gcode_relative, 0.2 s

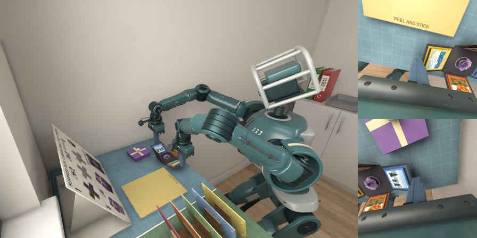R 580 -178 43, 1 -1 -100, 64 -77 1, 0. L 419 12 43, -1 1 -100, 65 -76 -1, 0. Base. Camera 402 742 624, 5 -90 -42, -100 -7 3

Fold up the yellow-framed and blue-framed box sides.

T1 G91 G1 X3.5 Y-4.1 Z-12.7 A0.0 B0.0 C0.0 S0.1
T2 G91 G1 X-4.1 Y4.0 Z-12.5
